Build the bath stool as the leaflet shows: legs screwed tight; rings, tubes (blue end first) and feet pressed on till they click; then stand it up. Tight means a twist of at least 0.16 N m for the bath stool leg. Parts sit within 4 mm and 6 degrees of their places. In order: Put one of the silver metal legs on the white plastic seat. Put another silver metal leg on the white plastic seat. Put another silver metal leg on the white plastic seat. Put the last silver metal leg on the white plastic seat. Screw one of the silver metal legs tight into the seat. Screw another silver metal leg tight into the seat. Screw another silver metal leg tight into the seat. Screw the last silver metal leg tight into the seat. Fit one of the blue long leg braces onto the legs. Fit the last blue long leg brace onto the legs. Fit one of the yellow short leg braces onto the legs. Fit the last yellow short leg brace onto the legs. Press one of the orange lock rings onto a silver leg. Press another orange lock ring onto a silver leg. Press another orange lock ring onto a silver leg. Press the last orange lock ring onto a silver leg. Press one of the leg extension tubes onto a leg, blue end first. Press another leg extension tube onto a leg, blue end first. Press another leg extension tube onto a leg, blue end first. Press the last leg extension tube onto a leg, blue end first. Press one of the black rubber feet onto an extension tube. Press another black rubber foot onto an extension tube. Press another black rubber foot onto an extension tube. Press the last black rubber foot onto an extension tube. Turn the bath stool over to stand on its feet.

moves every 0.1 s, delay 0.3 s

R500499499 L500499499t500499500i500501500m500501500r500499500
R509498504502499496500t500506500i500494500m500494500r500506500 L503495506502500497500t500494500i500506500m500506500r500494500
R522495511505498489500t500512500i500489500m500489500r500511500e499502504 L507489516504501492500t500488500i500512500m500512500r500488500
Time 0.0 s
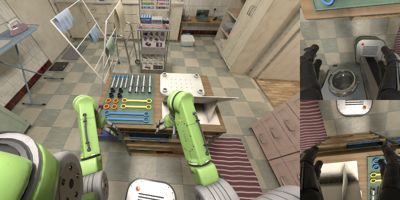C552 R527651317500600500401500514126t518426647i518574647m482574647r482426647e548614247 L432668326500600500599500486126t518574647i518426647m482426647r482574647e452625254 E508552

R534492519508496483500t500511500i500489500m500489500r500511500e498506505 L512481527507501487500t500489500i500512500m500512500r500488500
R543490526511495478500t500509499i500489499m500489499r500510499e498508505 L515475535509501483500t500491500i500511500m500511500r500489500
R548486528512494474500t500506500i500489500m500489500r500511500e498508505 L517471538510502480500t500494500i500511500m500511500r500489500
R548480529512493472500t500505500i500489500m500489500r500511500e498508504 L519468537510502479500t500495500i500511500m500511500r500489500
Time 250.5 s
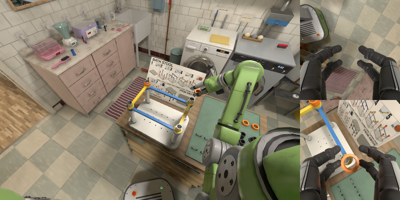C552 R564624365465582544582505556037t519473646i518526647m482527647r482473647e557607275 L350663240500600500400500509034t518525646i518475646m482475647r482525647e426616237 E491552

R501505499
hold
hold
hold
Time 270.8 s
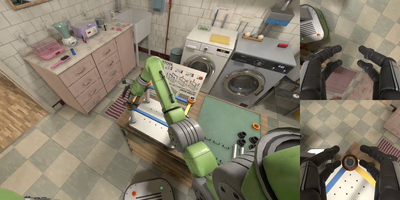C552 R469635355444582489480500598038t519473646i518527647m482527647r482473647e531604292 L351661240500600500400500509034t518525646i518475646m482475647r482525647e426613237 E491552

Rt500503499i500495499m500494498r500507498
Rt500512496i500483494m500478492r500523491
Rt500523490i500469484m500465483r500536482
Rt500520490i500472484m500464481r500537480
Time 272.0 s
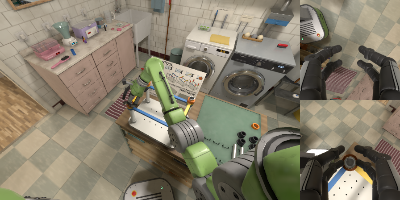C552 R469636356443582490480498598019t519482647i518517646m482521647r482478647e531605294 L350661241500600500400500509034t518525646i518475646m482475647r482525647e426614238 E491552

Rm500491499r500509499
Rr500510499
R502515500t500494500i500506500m500497499r500504500
R502509500r500503500
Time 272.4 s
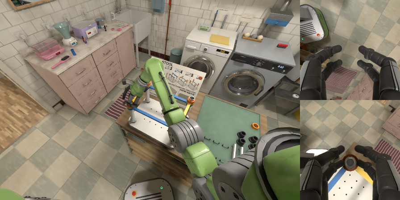C552 R468636356443582490480498598020t519482647i518518646m482521647r482479646e531605294 L350661241500600500400500509034t518525646i518475646m482475647r482525647e426614238 E491552

R501504500m500498499
R501500500r500502500
R502498500r500501500
R502496499m500499500
R502487499t500495500i500505500m500506500r500496499
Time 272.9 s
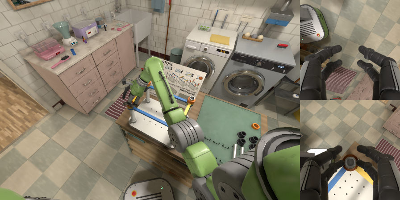C552 R469636355444582489480499598030t519476647i518523646m482522646r482479647e531604293 L351661241500600500400500509034t518525646i518475646m482475647r482525647e426613237 E491552

R503473499500502500500t500490500i500510500m500512500r500489499
R510469503498509499500m500512500r500488500
R521474509496520497500t500495500
R534483515494529495500
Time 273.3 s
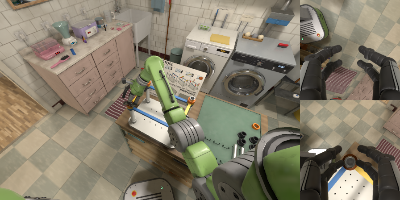C552 R469633355444582489480500598033t519475647i518524646m482521646r482478647e531603292 L351661240500600500400500509034t518525646i518475646m482475647r482525647e426613237 E491552

R545492519493534495500
R548499520494533495500
R544504518496528496500
R541507516497525497500
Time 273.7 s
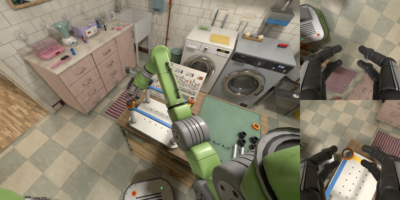C552 R477622359446584499507506600051t519467647i518533647m482533646r482467647e534597291 L351661240500600500400500509034t518525646i518475646m482475647r482525647e427613237 E491552

R541510514497523497500
R545511514498524497500
R552513515498527496500
R558514515498529496500
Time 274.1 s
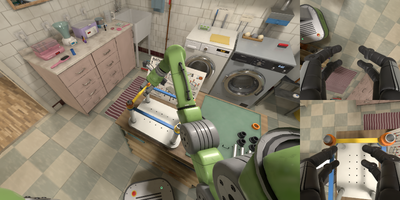C552 R497624368454587515550512586051t519467647i518534647m482533646r482467647e540597288 L350661240500600500400500509034t518525646i518475646m482475647r482525647e426613237 E490552

R560515513499529496500
R561515510500528496500
R561515507501528496500
R560514504502527496500
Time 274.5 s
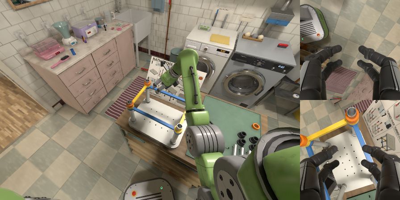C552 R519629375466590528580512559051t519467647i518534647m482533646r482467647e545600286 L351661240500600500400500509034t518525646i518475646m482475647r482525647e426613237 E491552

R560515501502526495500
R561516499502526495500
R561516497503525495500
R561516494504524495500
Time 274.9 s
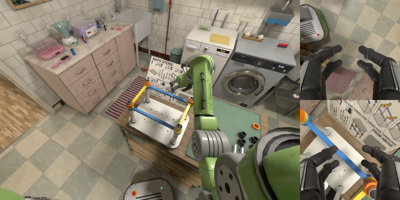C552 R546636379485591538597507521051t519467647i518534647m482533646r482467647e549604282 L350661240500600500400500509034t518525646i518475646m482475647r482525647e426613237 E491552

R560516491504524495500
R559517489504523495500
R559517488504522494500
R559518487505521494500
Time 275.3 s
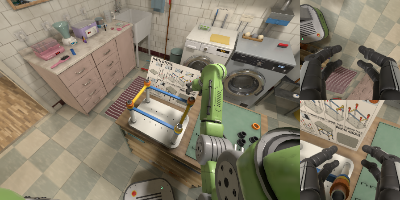C552 R573643378506590543599501484051t519467647i518534647m482533646r482467647e553608279 L350661240500600500400500509034t518525646i518475646m482475647r482525647e426613237 E491552

R558517485505520494500
R558517484505519493500
R559517484505519493500
R558517483506518493500
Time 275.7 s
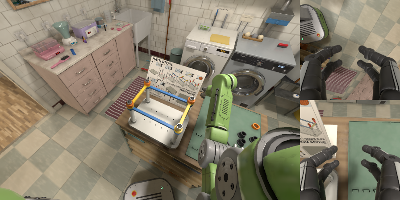C552 R599650373526586543588497452051t519467647i518534647m482533646r482467647e556612276 L350661240500600500400500509034t518525646i518475646m482475647r482525647e426613237 E491552

R557517482506517492500
R558517481506516492500
R558517481506515492500
R555516482506514493500
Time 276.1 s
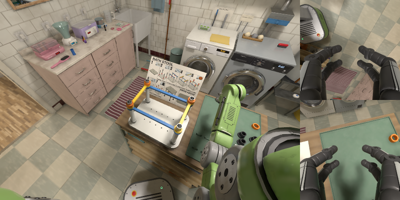C552 R625658366545580539570495429051t519467647i518534647m482533646r482467647e560617275 L350661240500600500400500509034t518525646i518475646m482475647r482525647e426613237 E491552

R551515483505513493500
R546513484504511493500
R541512486504509494500
R541512486505508494500
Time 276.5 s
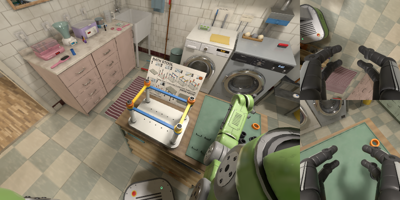C552 R653665357563571532549496413051t519467647i518534647m482533646r482467647e567621277 L350661240500600500400500509034t518525646i518475646m482475647r482525647e426613237 E491552

R546513484505509494500
R544513485504508494500
R535510488504506495500
R522506492502504497500
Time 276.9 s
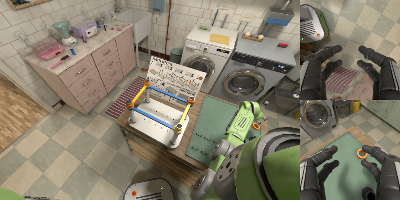C552 R670670352572564527538497407051t519467647i518534647m482533646r482467647e572623279 L350661240500600500400500509034t518525646i518475646m482475647r482525647e426613237 E491552

R509502496501502498500
hold
hold
hold
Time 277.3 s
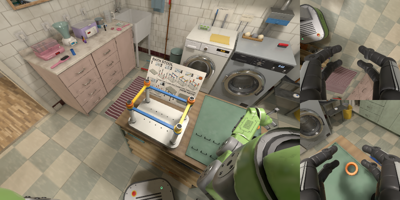C552 R685675346578558523528500404051t519467647i518534647m482533646r482467647e580623282 L350661240500600500400500509034t518525646i518475646m482475647r482525647e425613237 E491552

hold
hold
R499500500
hold
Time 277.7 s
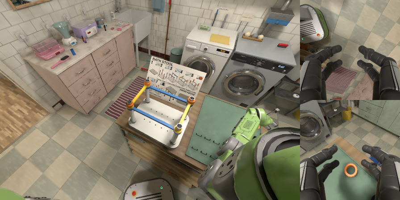C552 R686675346579558523528500404051t519467647i518534647m482533646r482467647e580623282 L350661240500600500400500509034t518525646i518475646m482475647r482525647e426613237 E491552

hold
hold
R499512499
R499525498
R499529498500499500500
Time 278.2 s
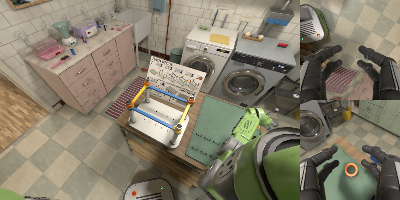C552 R686675346579558523528500404051t519467647i518534647m482533646r482467647e580623282 L350661240500600500400500509034t518525646i518475646m482475647r482525647e426613237 E491552

R500526499
R499525499
R499521499
R499511499
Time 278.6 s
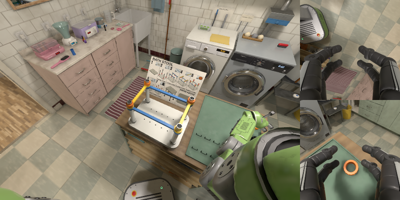C552 R685684346578558523528500404051t519467647i518534647m482533646r482467647e581625283 L350661240500600500400500509034t518525646i518475646m482475647r482525647e426613237 E491552

hold
hold
Rt500503500i500497500m500498500r500503500
Rt500505500i500495500m500495500r500505500
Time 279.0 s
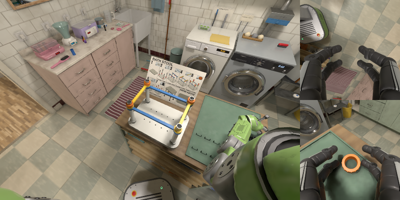C552 R685692346578558523528500404051t519467647i518534647m482533646r482467647e583627284 L350661240500600500400500509034t518525646i518475646m482475647r482525647e425613237 E491552

Rt500505500r500505500
Rt500504500i500495500m500495500r500505500
Rt500504499i500495499m500496499r500505499
Rt500510498i500486497m500487497r500514497
Rt500515496i500480494m500480494r500521494
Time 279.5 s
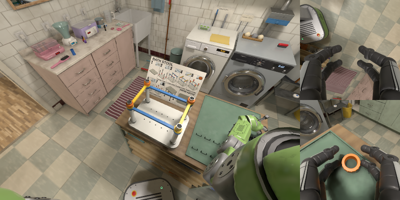C552 R685692346578558523528500404042t519471647i518530647m482529646r482471647e583627284 L350661240500600500400500509034t518525646i518475646m482475647r482525647e426613237 E491552

Rt500498501i500502501m500500501r500500501
Rr500498501
hold
hold
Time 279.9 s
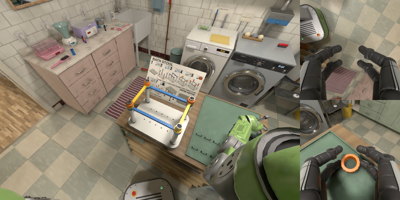C552 R685692346578558523528500404015t519483644i518514643m482526646r482475646e583627284 L350661240500600500400500509034t518525646i518475646m482475647r482525647e426613237 E491552

Rm500498500
R500492499r500500499
R499477499499499500500
R496465500495496499500r500501499
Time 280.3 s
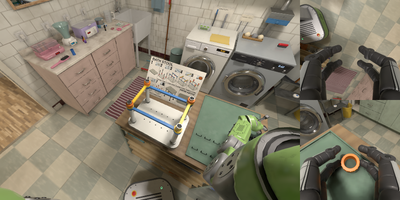C552 R685692346578558523528500404036t519474647i518526647m482528647r482473647e583627284 L350661240500600500400500509034t518525646i518475646m482475647r482525647e426613237 E491552

R490463502488490497500
R483465504480483495500r500502500
R476467506473477493500
R470469509470474492500m500498499
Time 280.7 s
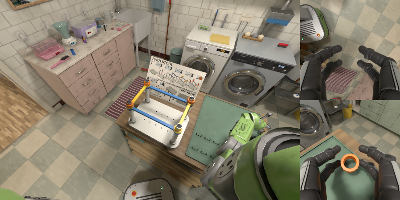C552 R684684346578558523531497405037t519473647i518526647m482527647r482472646e580626282 L350661240500600500400500509034t518525646i518475646m482475647r482525647e425613237 E491552

R465471511468472491500r500502500
R461472512467471491500e480489493
R458473512468471491500
R455474513468471490500
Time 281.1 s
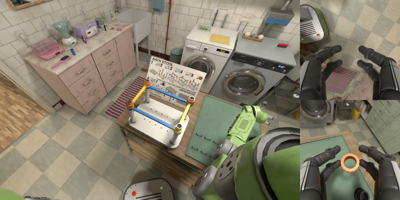C552 R674670350576560526556461427037t519473647i518526647m482527647r482472647e573623279 L350661240500600500400500509034t518525646i518475646m482475647r482525647e426613237 E491552

R454477513468470489500r500503500
R453476514469470489500r500503499
R452477514469470489500
R452478515469470489500r500503499
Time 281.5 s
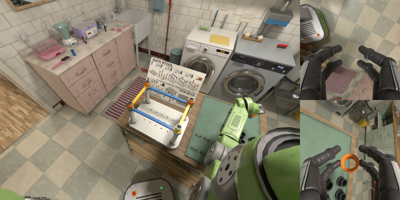C552 R654659356572562530567426491037t519473647i518526647m482527646r482472647e562620275 L350663240500600500400500509034t518525646i518475646m482475647r482525647e426614237 E491552

R451479514470470488500m500498500
R450479514471470488500e488502500
R450480513471469487500e489504502
R450481512470469487500
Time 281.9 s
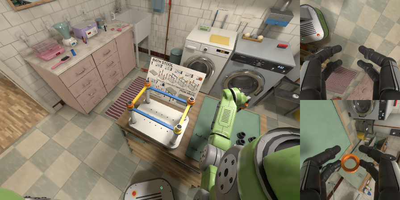C552 R635650362570564532548425546037t519473647i518526647m482527646r482473646e557618273 L350663240500600500400500509034t518525646i518475646m482475647r482525647e426614237 E491552

R449480512471469486500
R448484511472469486500
R447486509472469485500r500503500
R448487506472469485500
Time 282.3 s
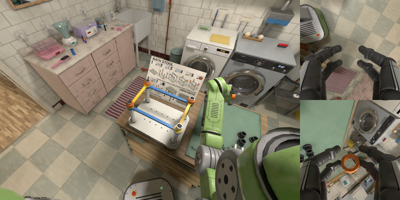C552 R613639368567565535503450586037t519473647i518526647m482527647r482473646e552616273 L350661240500600500400500509034t518525646i518475646m482475647r482525647e426613237 E491552

R448488503472469484500
R450489500473469484500m500497500
R451489496473469484500m500497499
R454489492473469483500r500503499
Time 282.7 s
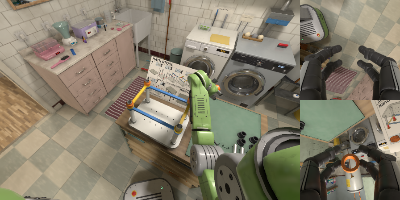C552 R590633372565566539454493589037t519473647i518526647m482527647r482473647e547612274 L350661240500600500400500509034t518525646i518475646m482475647r482525647e426613237 E491552

R457489486474469482500
R462488481474468482500m500497499
R468489475474468482500
R474490471475469481500m500496499
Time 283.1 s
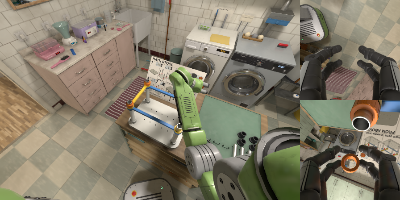C552 R569628371563566542424539553037t519473647i518526647m482527647r482473647e543610273 L350661240500600500400500509034t518525646i518475646m482475647r482525647e426613237 E491552

R479490469475469480500
R482490467475470479500
R484491465476470479500m500496500
R487492465476469479500
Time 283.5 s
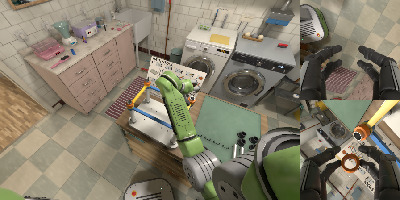C552 R552622360560565547431572488037t519473647i518526647m482527646r482473647e542612264 L351661240500600500400500509034t518525646i518475646m482475647r482525647e426613237 E491552

R489493464476469478500
R490495464477470477500
R491496465478470476500
R492498467478470476500
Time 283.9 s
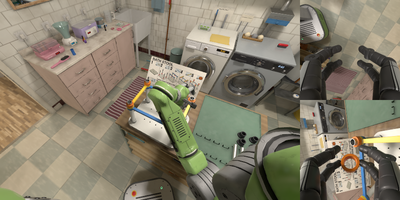C552 R546618347557564551467575443037t519473647i518526647m482527647r482473647e545613256 L351661240500600500400500509034t518525646i518475646m482475647r482525647e426613237 E491552

R493501468479470475500m500496499
R494504471480472475500
R496508476481474476500
R497512481484477479500
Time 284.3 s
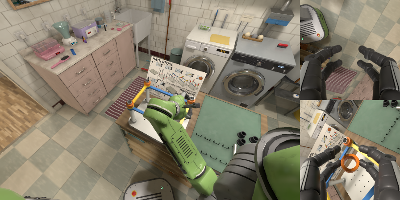C552 R541616333555562557524553419037t519473647i518526647m482527647r482473647e552613246 L350661241500600500400500509034t518525646i518475646m482475647r482525647e426613237 E491552

R498514486487481483500
R500517490491487488500
R501522494495494493500
R501520498498498497500
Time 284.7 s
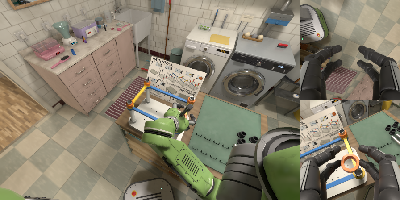C552 R538619322552559562568515429037t519473647i518526647m482527647r482473647e561617242 L350661241500600500400500509034t518525646i518475646m482475647r482525647e426613237 E491552

R501510500
R501503500
hold
Rm500497498
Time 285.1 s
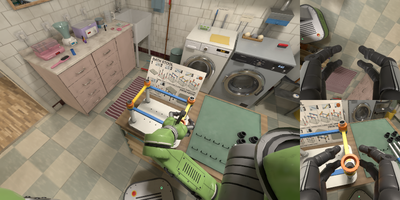C552 R537627319551558564578500437037t519473647i518526647m482527647r482473647e565619240 L350661241500600500400500509034t518525646i518475646m482475647r482525647e426613237 E491552

hold
R500503500499500500500
R500507501
R500507501m500497500
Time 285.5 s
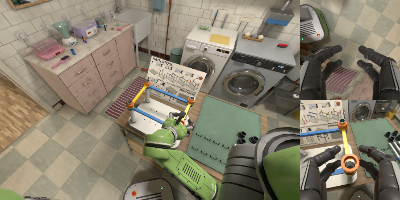C552 R537628319551558564578500437037t519473647i518526647m482527647r482473647e566620240 L350661241500600500400500509034t518525646i518475646m482475647r482525647e426613237 E491552

R501504500
R501504499
R501506499
R501506500
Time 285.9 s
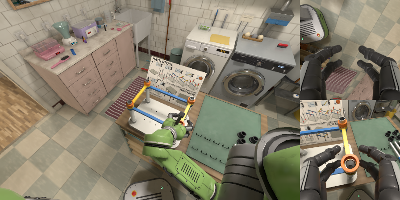C552 R537630320551559563578500437037t519473647i518526647m482527646r482473647e565620240 L350661241500600500400500509034t518525646i518475646m482475647r482525647e426613237 E491552

R501505500
Rm500496500
hold
hold
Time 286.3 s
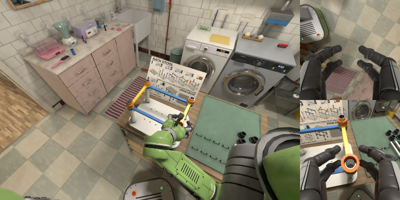C552 R537633319551558563578500437037t519473647i518526647m482527646r482473647e566620240 L350661241500600500400500509034t518525646i518475646m482475647r482525647e426613237 E491552

R501505500
R501510500
R501512499
R501511499t500498500i500503500m500499500r500501500
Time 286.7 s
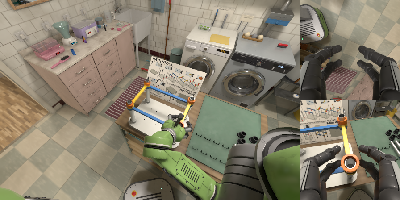C552 R537633319551558563578500437037t519473647i518526647m482527647r482473647e566620240 L350661241500600500400500509034t518525646i518475646m482475647r482525647e426613237 E491552

R501507500t500495500i500505500m500502500r500498500
Rm500503500r500497500
Rm500503499r500497499
Rm500503500r500497500
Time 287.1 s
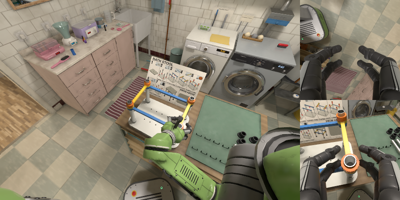C552 R537638319551558563578499437038t519473647i518527647m482527647r482473647e567621239 L350661241500600500400500509034t518525646i518475646m482475647r482525647e426613237 E491552

Rm500502500
R501499500
R501492500m500501500
R501486501
